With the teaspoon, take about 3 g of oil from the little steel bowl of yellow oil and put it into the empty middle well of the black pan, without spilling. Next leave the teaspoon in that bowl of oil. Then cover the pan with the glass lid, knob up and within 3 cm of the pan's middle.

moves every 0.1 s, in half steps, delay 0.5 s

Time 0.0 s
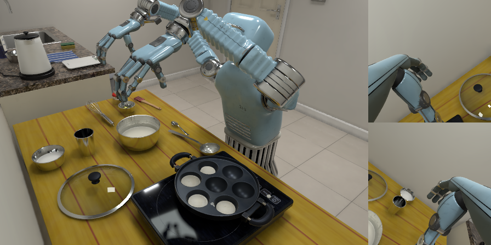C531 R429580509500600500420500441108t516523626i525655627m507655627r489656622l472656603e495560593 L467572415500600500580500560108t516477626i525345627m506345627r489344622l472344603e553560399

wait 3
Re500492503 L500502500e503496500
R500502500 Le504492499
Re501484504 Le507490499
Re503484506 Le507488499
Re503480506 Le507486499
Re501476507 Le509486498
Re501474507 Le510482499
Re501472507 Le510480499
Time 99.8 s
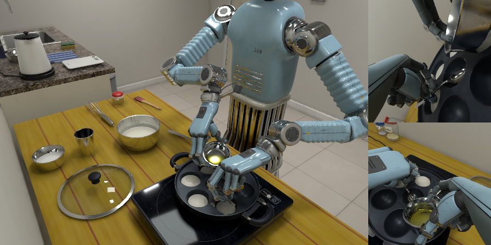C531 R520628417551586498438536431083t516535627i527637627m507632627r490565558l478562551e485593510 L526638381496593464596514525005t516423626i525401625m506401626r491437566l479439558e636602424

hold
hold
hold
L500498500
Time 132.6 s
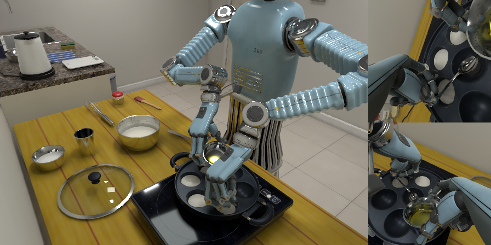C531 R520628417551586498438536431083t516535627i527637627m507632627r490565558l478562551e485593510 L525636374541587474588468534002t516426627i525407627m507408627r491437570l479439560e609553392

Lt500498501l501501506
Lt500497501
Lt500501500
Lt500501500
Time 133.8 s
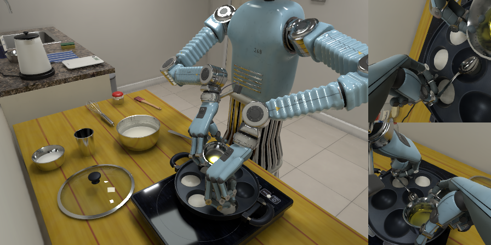C531 R520628417551586498438536431083t516535627i527637627m507632627r490565558l478562551e485593510 L525636374541587474588468534001t516424627i525407627m507407627r491437572l480439563e609553392

Lt500500499r499500496l501500497
Lt500500499r499500496l501500497
Lr499500496l501500497
Lt500499499i500501500r500500496l500500497
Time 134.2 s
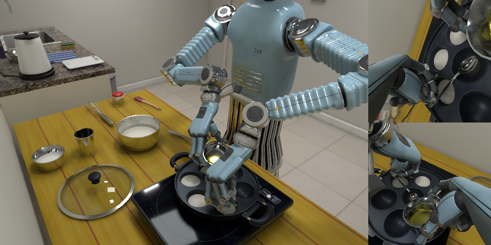C531 R520628417551586498438536431083t516535627i527637627m507632627r490565558l478562551e485593510 L525636374541587474588468534002t516426627i525407627m507408626r491437569l479439560e609553392

Ll500500497
Lt500499500r500499497l500499497
hold
Lr499498498
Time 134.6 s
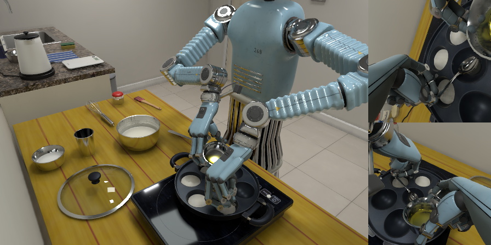C531 R520628417551586498438536431083t516535627i527637627m507632627r490565558l478562551e485593510 L525636374541587474588468534001t516425625i525408627m507409626r491438564l479439556e609553392

hold
hold
hold
hold
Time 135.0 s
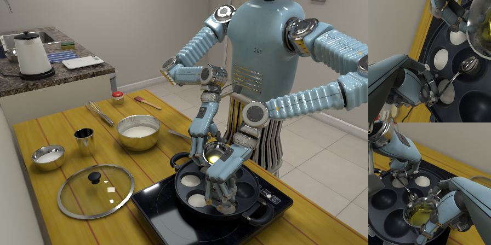C531 R520628417551586498438536431083t516535627i527637627m507632627r490565558l478562551e485593510 L525636374541587474588468534000t517424625i525409627m507409626r491438561l479438553e609553392

Lr500499500
Li500499500m500499500l500500501
L500496500t500501501i501494501m500494501r501500505l500500502
Lt500503501i501488501m500488501l501501507
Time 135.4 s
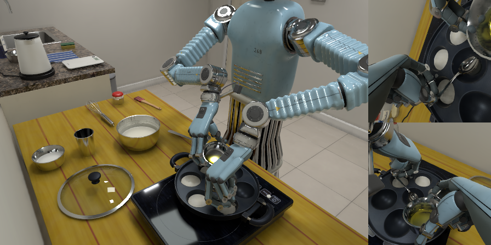C531 R520628417551586498438536431083t516535627i527637627m507632627r490565558l478562551e485593510 L525636374541587474588468534000t517424625i525409627m507409626r490437560l478438552e609553392

L501494501i500488501m500488501r501501510l501501509
L503492503i500492500r500500507
L504492502r500500505
L504494502r499500502l501500501
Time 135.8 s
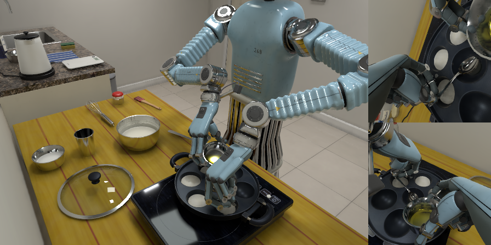C531 R520628417551586498438536431083t516535627i527637627m507632627r490565558l478562551e485593510 L525635374541587474588468534003t516425626i526405627m507405627r491437563l478438554e609553392

L503496503r499500501
hold
L501498501
hold
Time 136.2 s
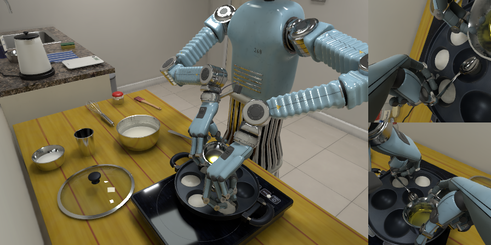C531 R520628417551586498438536431083t516535627i527637627m507632627r490565558l478562551e485593510 L526634374541587474588468534016t516427626i526395628m507395627r491437571l479439562e609552392

hold
hold
hold
hold
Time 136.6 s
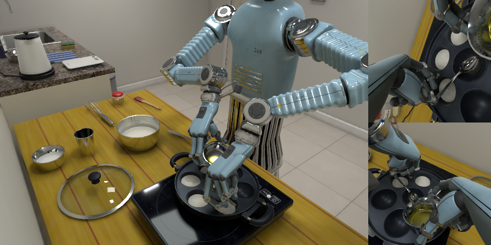C531 R520628417551586498438536431083t516535627i527637627m507632627r490565558l478562551e485593510 L526634374541587474588468534016t516427626i526395628m507395628r491437571l479439563e610551392

L500500500501496501500
L501502501503492503500
L503506503505488506500e500498500
L503508503507484507500
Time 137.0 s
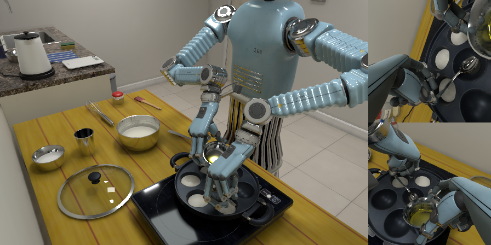C531 R520628417551586498438536431083t516535627i527637627m507632627r490565558l478562551e485593510 L526634374541587474588468534016t516427626i526395628m507395628r491437571l479439563e610551392

L503510500504486507500
L504510502501492504500
L503506500
L503504500
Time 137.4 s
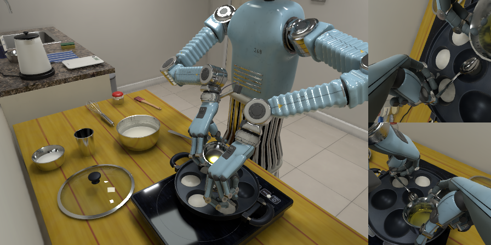C531 R520628417551586498438536431083t516535627i527637627m507632627r490565558l478562551e485593510 L526635375540589480587470540016t516427626i526395628m507395628r491437571l479439563e610551392

hold
hold
hold
hold
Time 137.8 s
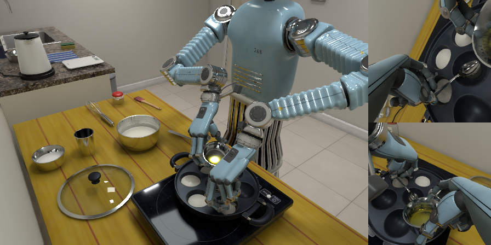C531 R520628417551586498438536431083t516535627i527637627m507632627r490565558l478562551e485593510 L527636375539591483585472544016t516427626i526395628m507395628r491437571l479439563e610552392

hold
hold
Lt500495500i500506500m500505500
Lt500494500
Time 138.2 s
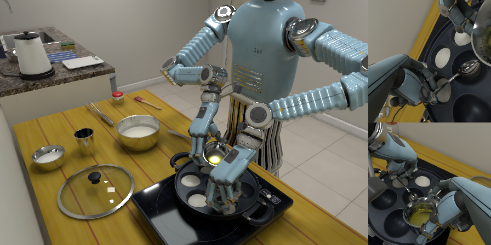C531 R520628417551586498438536431083t516535627i527637627m507632627r490565558l478562551e485593510 L527637375539591483585472544016t516427626i526395628m507395628r491437571l479439563e610553392

Li500506500m500505500
Lt500501500i500506500m500505500
Lt500507501i500506500m500505500
Lm500505500
